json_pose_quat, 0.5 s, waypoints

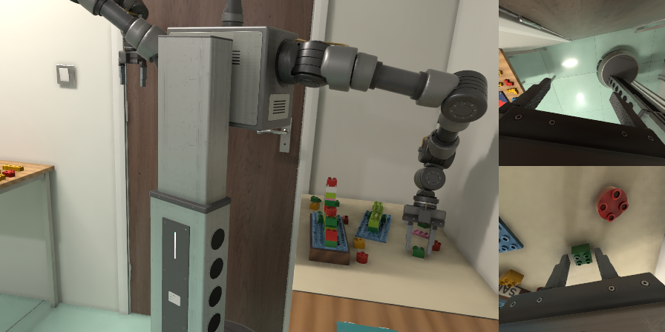R 245 -572 22, -30 -6 -95, 19 -98 0, 47. L 140 545 426, 0 0 -100, 0 -100 0, 110. Base. Camera -896 -687 496, 82 52 -24, 55 -84 6
{"right": {"position": [0.245, -0.572, 0.022], "rotation": [0.015, 0.983, 0.095, -0.154], "gripper": 0.047}, "left": {"position": [0.140, 0.545, 0.426], "rotation": [0.000, 1.000, 0.000, 0.000], "gripper": 0.110}, "base": [0.000, 0.000, 0.000]}

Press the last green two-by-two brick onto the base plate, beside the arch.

{"right": {"position": [0.246, -0.572, 0.021], "rotation": [0.015, 0.984, 0.095, -0.153], "gripper": 0.007}}
